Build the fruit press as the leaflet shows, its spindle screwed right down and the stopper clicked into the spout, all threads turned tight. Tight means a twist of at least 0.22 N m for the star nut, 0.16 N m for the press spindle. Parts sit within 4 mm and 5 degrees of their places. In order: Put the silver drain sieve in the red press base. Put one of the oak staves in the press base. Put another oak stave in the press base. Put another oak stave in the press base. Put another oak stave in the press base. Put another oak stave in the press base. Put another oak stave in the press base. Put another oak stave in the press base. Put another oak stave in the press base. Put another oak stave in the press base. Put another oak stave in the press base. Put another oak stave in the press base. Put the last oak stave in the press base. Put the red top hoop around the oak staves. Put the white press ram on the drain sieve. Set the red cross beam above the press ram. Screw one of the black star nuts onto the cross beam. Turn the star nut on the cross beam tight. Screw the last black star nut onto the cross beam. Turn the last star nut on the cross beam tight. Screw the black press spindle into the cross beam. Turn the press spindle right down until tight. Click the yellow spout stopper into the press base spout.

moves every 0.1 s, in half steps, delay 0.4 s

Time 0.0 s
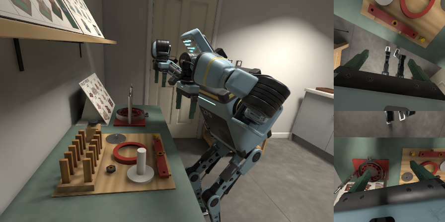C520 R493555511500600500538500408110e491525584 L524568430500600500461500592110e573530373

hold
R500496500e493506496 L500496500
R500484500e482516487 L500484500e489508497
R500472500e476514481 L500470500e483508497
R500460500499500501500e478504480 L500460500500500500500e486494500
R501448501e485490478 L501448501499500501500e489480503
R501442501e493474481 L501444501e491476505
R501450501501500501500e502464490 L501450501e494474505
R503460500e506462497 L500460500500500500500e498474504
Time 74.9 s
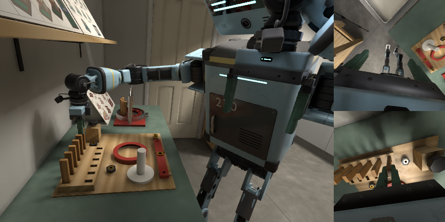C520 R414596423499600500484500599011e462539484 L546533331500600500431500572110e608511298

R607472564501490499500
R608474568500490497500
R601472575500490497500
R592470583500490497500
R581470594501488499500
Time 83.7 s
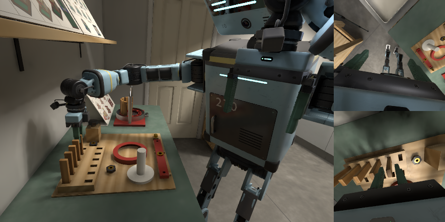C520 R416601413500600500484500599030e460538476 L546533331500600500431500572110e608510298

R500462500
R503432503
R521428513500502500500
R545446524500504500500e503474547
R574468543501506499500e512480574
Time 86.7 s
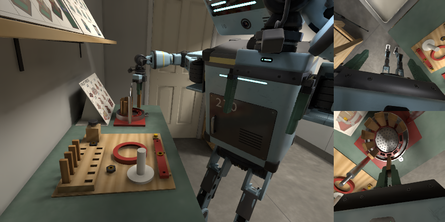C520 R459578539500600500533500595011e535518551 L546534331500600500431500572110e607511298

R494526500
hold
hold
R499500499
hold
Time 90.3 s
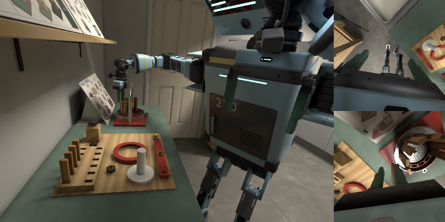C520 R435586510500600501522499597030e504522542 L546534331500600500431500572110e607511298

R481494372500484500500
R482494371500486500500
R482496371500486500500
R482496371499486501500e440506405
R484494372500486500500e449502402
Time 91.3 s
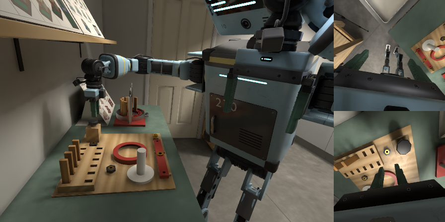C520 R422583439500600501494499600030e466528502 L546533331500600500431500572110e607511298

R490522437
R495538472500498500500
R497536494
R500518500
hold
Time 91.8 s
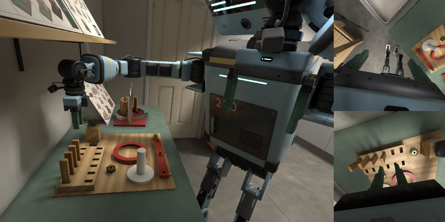C520 R418584406500600500485500599030e459529472 L546533330500600500431500572110e607511298

hold
R499524501499500501500
R497548500
R500554500
R499544499
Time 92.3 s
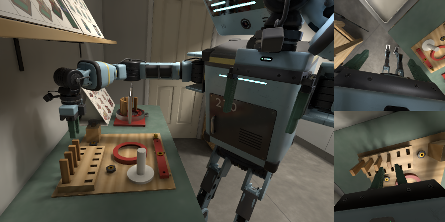C520 R418590403500600501484499599030e459532467 L546533331500600500431500572110e607511298

R500528500
hold
hold
hold
R500500500500500500470
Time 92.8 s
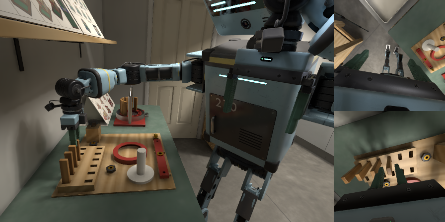C520 R417600403500600500484500599030e459536467 L546533331500600500431500572110e607511298

hold
hold
hold
R500494500
R500462500
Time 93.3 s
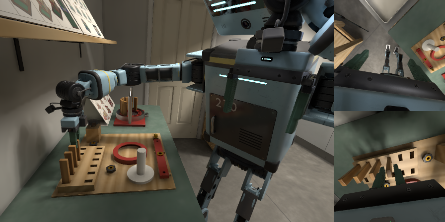C520 R418601403499600500484500599024e459537467 L546533331500600500431500572110e607511298

R503432503
R511434523500492500500
R521456549500482500500
R535474580500474500500e509482594
R548484606500466500500e519484619
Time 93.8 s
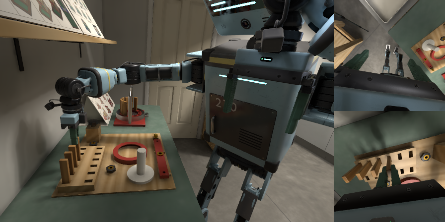C520 R418598403499600500484500599011e459535467 L546533331500600500431500572110e607511298

R556490618501460499500e530488625
R558494619501456499500e542490623
R555492619500452497500
R556492620500448497500
R556492620501446499500
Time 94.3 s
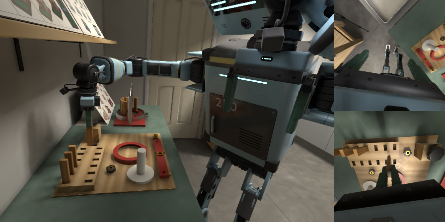C520 R426586422498600500462500592011e461529488 L546533331500600500431500572110e608510298

R556492620501444499500
R556492620501444499500
R555490619501444499500e599488588
R555490619501442499500e608492579
R555492619501442499500e615490570
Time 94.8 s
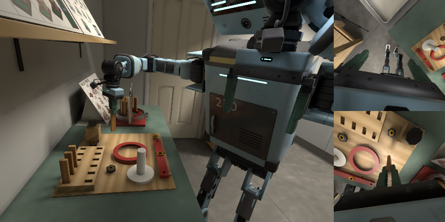C520 R442583455499600500424500565011e476526520 L546533331500600500431500572110e608511298

R552492622501444499500e621488559
R546492622501444499500e620490546
R539492623500444500500e612492531
R529494627500446500500e604494523
R515496629500450500500e583498512
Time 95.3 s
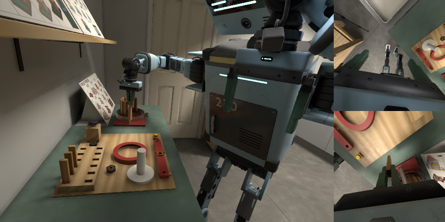C520 R457581488500600500401500516011e505523543 L546533331500600500431500572110e608510298

R501496629501452501500e556500504
R482498627503454500500e530502502
R471500624503458500500e503502500
R470508605501466501500e492504500
R475518581501476501500e486506500
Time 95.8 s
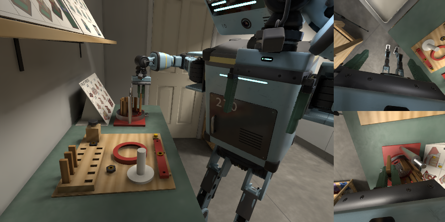C520 R465579519500600500404500471011e534521552 L546533331500600500431500572110e608511298

R483532546501486501500e486510500
R493540515501492501500e492512500
R497528500
hold
hold
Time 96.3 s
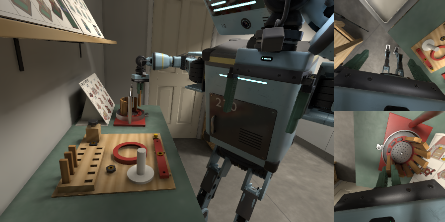C520 R460580549500600500419500441011e537522552 L546533331500600500431500572110e607511298

hold
R499518501
R499534501500502497500
R499536501
R500532500
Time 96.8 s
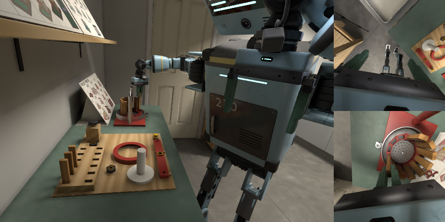C520 R459586551499600501422500438011e536524552 L546533331500600500431500572110e607511298

R500530500e497514500
R500526500
R500516500
R500506500
hold
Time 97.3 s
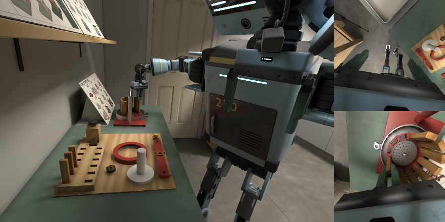C520 R459594551500600501421501439011e534525552 L546533331500600500431500572110e607511298

hold
R500506500500500500519
hold
hold
hold
R501494501
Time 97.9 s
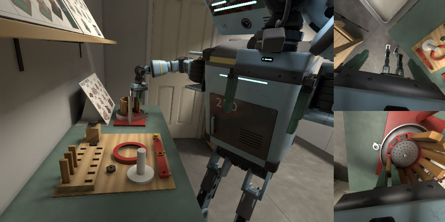C520 R459596551500600501421501439011e534527552 L546533330500600500431500572110e607511298

R501470501
R497448497500498500500
R486448477500496500500e490490498
R473462454499492499500
R453480424499486499500
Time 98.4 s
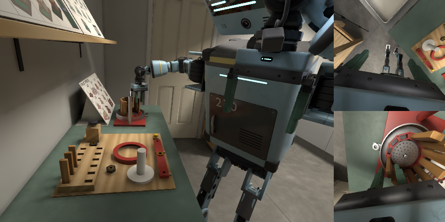C520 R459597551500600501421501439030e534527552 L546533331500600500431500572110e607511298

R438492399500482500500e427500487
R432498385500478500500e416506481
R435500379500476500500e409506473
R443498378500476500500e412504468
R451498376500474500500e415504462
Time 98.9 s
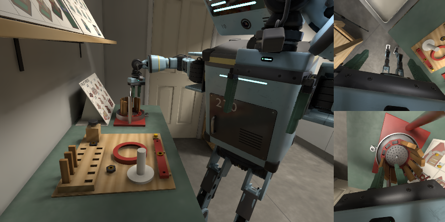C520 R453586542501600501425501434030e528523551 L546533331500600500431500572110e607511298

R460498373500472500500e418504457
R465496367499472501500e417506450
R473496366499472501500
R475494366499472501500
R481498366500470500500
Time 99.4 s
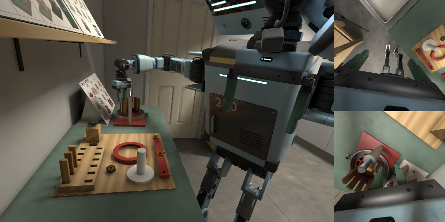C520 R436586509501600501442501419030e504525543 L546533331500600500431500572110e607511298

R484494367500470500500
R484494367500470500500
R485496365499472501500
R485496365499472501500
R487496367500472500500
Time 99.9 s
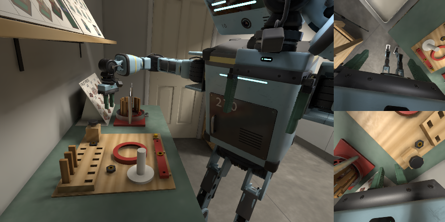C520 R428585472500600501466501406030e482525526 L546533331500600500431500572110e608510298

R485494365500474500500
R485494365499476501500e465496384
R485494365499478501500e474492376
R487496369499480501500
R488502385499482501500
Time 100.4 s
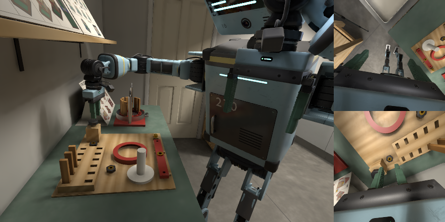C520 R424584435500600501493501400030e465527500 L546533331500600500431500572110e608510298

R490514411499486501500
R494530447
R496540482500498500500
R497530500
hold
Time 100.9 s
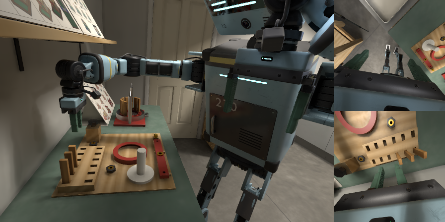C520 R420583399500600500513500401030e459526466 L546533331500600500431500572110e607511298

hold
hold
R500524500500500503500
R499548499
R500554500
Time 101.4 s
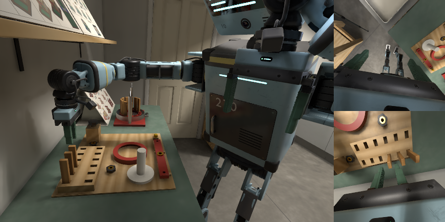C520 R419590392500600501516500401030e460529458 L546533331500600500431500572110e607511298

R499544499
R500526500
R500510500
hold
hold
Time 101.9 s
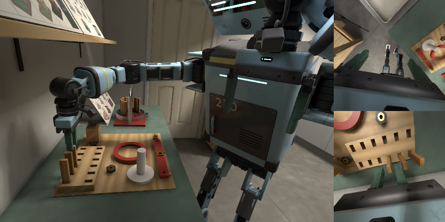C520 R419596392499600501517501401030e460533457 L546533331500600500431500572110e607511298

R500500500501500501470
hold
hold
hold
R500494500
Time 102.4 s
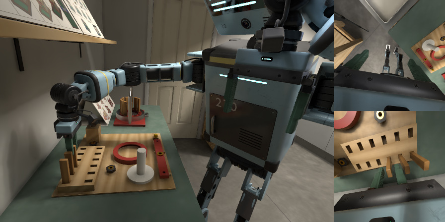C520 R419601392499600501517501401030e460535457 L546533331500600500431500572110e607511298

R500462500
R503432506500502500500
R509434524500512500500
R520456550500524497500
R532474583500538497500
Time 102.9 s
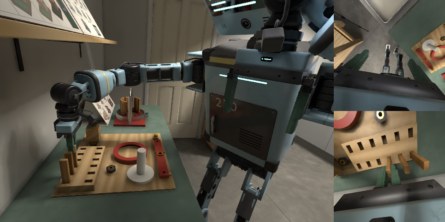C520 R419600392498600501517501401011e460534457 L546533331500600500431500572110e607511298

R545486609501550499500
R552490622501556499500
R552492625499560499500e529488632
R550492623499560499500
R550492623500560497500
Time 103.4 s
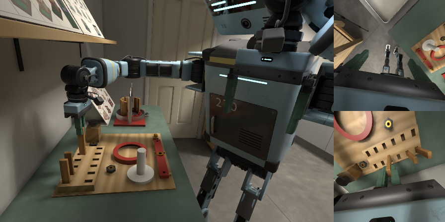C520 R425587406499600501494501400011e459528471 L546533330500600500431500572110e607511298

R552492625500560497500
R552492625500558497500
R550492623501554499500
R550492623501550499500
R550492623501546499500
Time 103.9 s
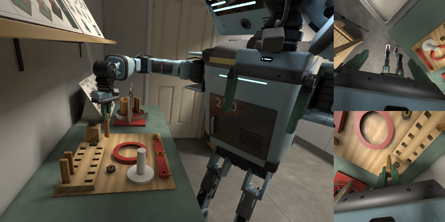C520 R437584436499600501447500415011e468526506 L546533331500600500431500572110e607511298

R549492622500542497500e610498581
R549492622499536499500e618504573
R549492622500532500500e624502561
R545492623500526500500e622496547
R542496626501522499500e617500533
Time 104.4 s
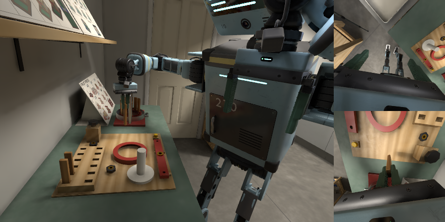C520 R452581473500600501411500455011e492525535 L546533331500600500431500572110e607511298

R529492627500518500500e606500521
R516494628501512499500e586498512
R498496629501508499500e558498506
R482500627500506500500e530500502
R477508610e508502500
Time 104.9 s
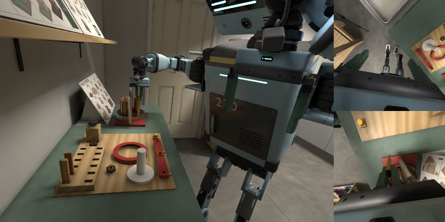C520 R465579507500600500402500480011e525525550 L546533331500600500431500572110e608510298

R479518583e497504500
R486532546e494508500
R491540517
R497528503
hold
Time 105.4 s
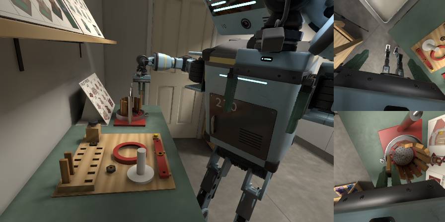C520 R463580540501600500401501486011e539525552 L546533331500600500431500572110e607511298

R500500497501502501500
hold
R500500500500500500500
hold
hold
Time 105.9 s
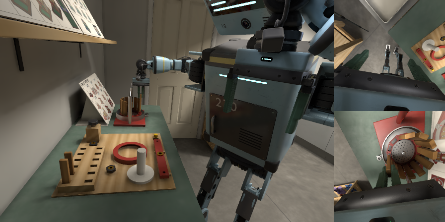C520 R462586544501600501401501485011e538527552 L546533331500600500431500572110e607511298

R499518499
R499536499503500500500
R499538499
R499532499e497514500
R500530500
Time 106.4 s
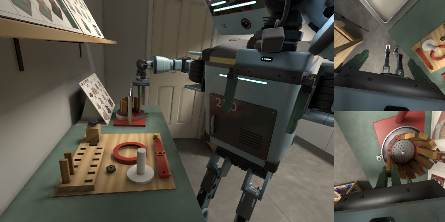C520 R462586544500600501401500486011e538527552 L546533331500600500431500572110e607511298

R500526500
R500516500
hold
hold
hold
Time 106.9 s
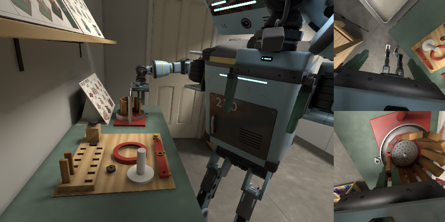C520 R462596544501600502401501486011e537529552 L546533331500600500431500572110e608510298

R500506500500500500519
hold
hold
hold
R500484500
R501456501
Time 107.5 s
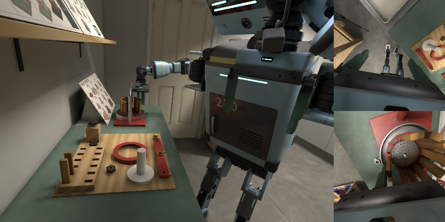C520 R462597544501600503401501486021e537529552 L546533331500600500431500572110e608511298

R505436490500504500500e508486500
R508428471499510499500e506486500
R514438440499516499500e503488500
R524462406500522500500e500492500
R523484385500526500500e484496498
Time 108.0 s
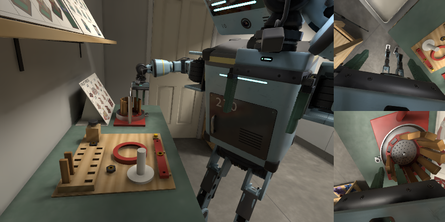C520 R462593544500600502401501486030e537528552 L546533331500600500431500572110e608511298

R511496374499530499500e459498497
R496500371499532499500e429500492
R481502372500532500500e406502485
R471504373500534500500e390502474
R462502376499536499500e382502463
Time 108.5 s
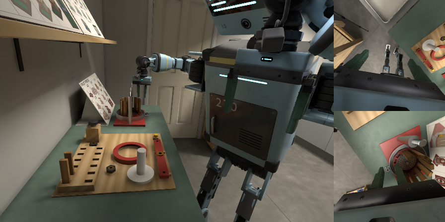C520 R466580521500600502400500506030e537525552 L546533331500600500431500572110e607511298

R460502379497538500500e381502450
R457502379499538501500e384500442
R457502379499538501500e387500428
R457502379500540500500
R457504379500540500500
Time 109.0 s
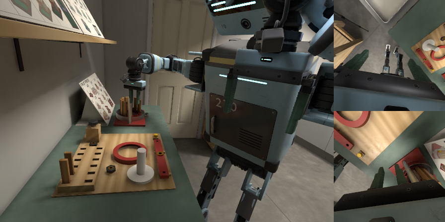C520 R459580486501600502407500537030e511525546 L546533331500600500431500572110e607511298

R454498378500538503500
R457502381500538503500
R455502380499538501500
R455502380499536501500e442498387
R457502379500536503500e451494381
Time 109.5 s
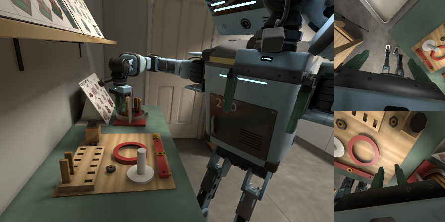C520 R447581452501600501427500568030e481526525 L546533331500600500431500572110e607511298

R454500378500534503500
R455502380500532500500
R455502380499530501500
R455502380500528503500
R459506390500524503500
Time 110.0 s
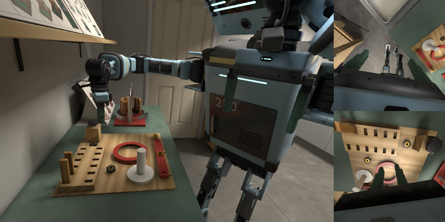C520 R435582419500600501454499589030e463526494 L546533331500600500431500572110e607511298

R466514409500518503500
R475526441499512501500
R485538476499506501500
R492536497
R496518501
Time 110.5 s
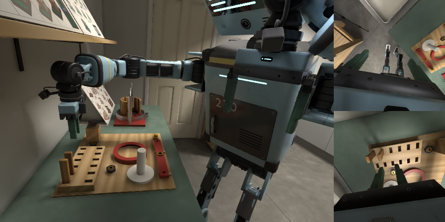C520 R424583387500600502479498598030e459527458 L546533330500600500431500572110e607511298

R499504501
hold
R500500503500502500500
R499500501
hold
